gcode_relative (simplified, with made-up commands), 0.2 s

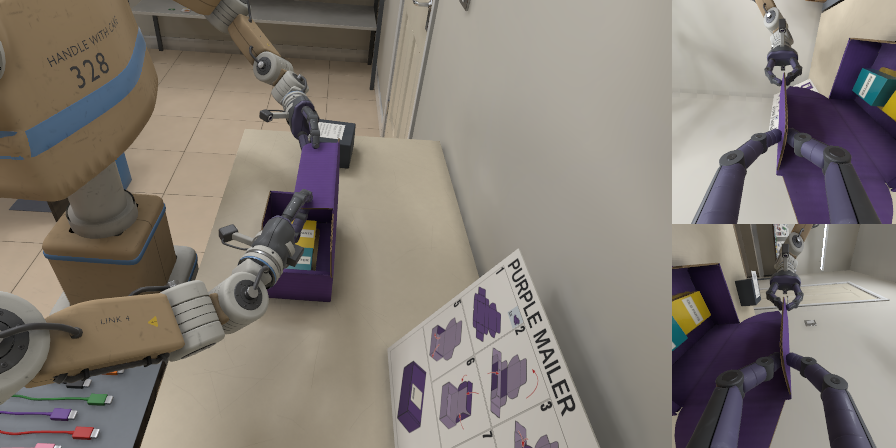R 415 -92 216, 30 95 -3, 11 0 99, 0, tips 0 -8 145, 0 9 147. L 415 87 216, 31 -95 -3, -11 0 -99, 0, tips 0 7 146, 0 -9 147. Base. Camera 460 -692 702, 1 75 -66, 100 4 6

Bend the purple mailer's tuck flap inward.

T1 G91 G1 X1.7 Y-7.2 Z6.6 A0.2 B6.9 C0.0 S7.5
T1 M100 (thumb) 0.0 -4.9 0.3
T1 M100 (index) 0.0 4.6 0.6
T2 G91 G1 X0.9 Y7.9 Z6.6 A-0.3 B6.6 C-0.4 S7.4
T2 M100 (thumb) 0.0 4.8 0.3
T2 M100 (index) 0.0 -4.6 0.6
